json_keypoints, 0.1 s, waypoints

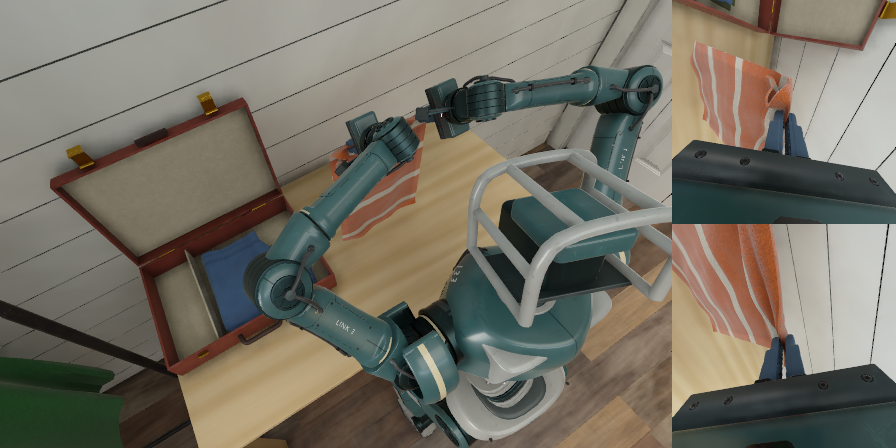R 458 -97 438, 75 0 -67, 67 0 75, 7. L 457 96 449, 74 0 -67, 67 0 74, 5. Base. Camera -42 360 1006, 51 -20 -84, -49 -87 -9
{"right": {"points": [368.4, -96.8, 517.6, 448.9, -96.8, 427.7, 466.6, -96.8, 447.5]}, "left": {"points": [367.4, 96.2, 529.4, 465.1, 95.8, 458.5, 448.2, 95.8, 439.8]}, "base": [0.0, 0.0, 0.000]}

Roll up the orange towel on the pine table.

{"right": {"points": [367.9, -97.0, 516.2, 449.4, -97.0, 427.2, 465.7, -97.0, 445.5]}, "left": {"points": [367.5, 96.7, 529.3, 465.1, 96.4, 458.4, 448.8, 96.3, 440.1]}}
